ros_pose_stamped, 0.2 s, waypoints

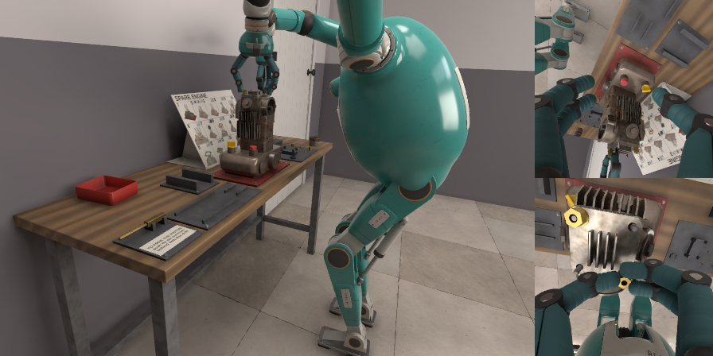R 418 82 976, 0 0 -100, 21 -98 0, 3, tips 0 -12 130, 12 4 128, -12 12 131. L 327 325 1003, 11 -24 -97, 91 42 0, 63, tips 0 41 145, 12 -39 147, -12 -39 147. Base. Camera -89 1158 1063, 38 -86 -33, -91 -42 4
right_pose: {position: {x: 0.4184, y: 0.0817, z: 0.9756}, orientation: {x: 0.994, y: 0.105, z: -0.001, w: 0.000}}
right_gripper: {position: 0.0034}
right_thumb: {thumb_x: 0.0000, thumb_y: -0.0124, thumb_z: 0.1297}
right_index: {index_x: 0.0115, index_y: 0.0044, index_z: 0.1281}
right_middle: {middle_x: -0.0115, middle_y: 0.0118, middle_z: 0.1308}
left_pose: {position: {x: 0.3266, y: 0.3254, z: 1.0026}, orientation: {x: 0.534, y: 0.835, z: -0.070, w: 0.111}}
left_gripper: {position: 0.0628}
left_thumb: {thumb_x: 0.0000, thumb_y: 0.0406, thumb_z: 0.1455}
left_index: {index_x: 0.0115, index_y: -0.0394, index_z: 0.1467}
left_middle: {middle_x: -0.0115, middle_y: -0.0391, middle_z: 0.1466}
base: {forward: 0.0000, left: 0.0000, turn_left: 0.000}

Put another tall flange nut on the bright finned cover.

right_pose: {position: {x: 0.4188, y: 0.0827, z: 0.9755}, orientation: {x: 0.985, y: 0.170, z: -0.001, w: 0.000}}
right_gripper: {position: 0.0036}
right_thumb: {thumb_x: 0.0000, thumb_y: -0.0134, thumb_z: 0.1297}
right_index: {index_x: 0.0115, index_y: 0.0049, index_z: 0.1282}
right_middle: {middle_x: -0.0115, middle_y: 0.0128, middle_z: 0.1308}
left_pose: {position: {x: 0.3268, y: 0.3255, z: 1.0027}, orientation: {x: 0.534, y: 0.835, z: -0.070, w: 0.112}}
left_gripper: {position: 0.0633}
left_thumb: {thumb_x: 0.0000, thumb_y: 0.0407, thumb_z: 0.1455}
left_index: {index_x: 0.0115, index_y: -0.0400, index_z: 0.1467}
left_middle: {middle_x: -0.0115, middle_y: -0.0393, middle_z: 0.1466}
base: {forward: 0.0001, left: 0.0000, turn_left: 0.000}
